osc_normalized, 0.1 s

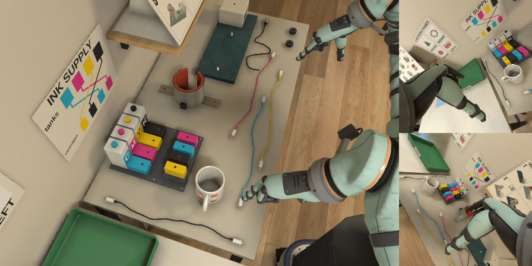R 309 -435 1153, 0 0 -100, 100 0 0, 61, tips 13 -11 103, 13 89 104, 5 37 63. L 463 -67 1188, 0 0 -100, -100 0 0, 61, tips 13 11 103, 13 -89 104, 5 -37 63. Base. Camera 590 121 1739, 1 -50 -87, -100 -2 0

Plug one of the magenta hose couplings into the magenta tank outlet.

[0.001, 0.006, 0.002, -0.003, 0.002, 0.000, -0.51, 0.000, 0.000, 0.000, 0.000, 0.000, 0.000, 0.000, 0.000, 0.000, 0.001, 0.006, 0.000, -0.002, 0.002, -0.001, -0.51, 0.000, 0.000, 0.000, 0.000, 0.000, 0.000, 0.000, 0.000, 0.000, -0.011, -0.062, 0.000]
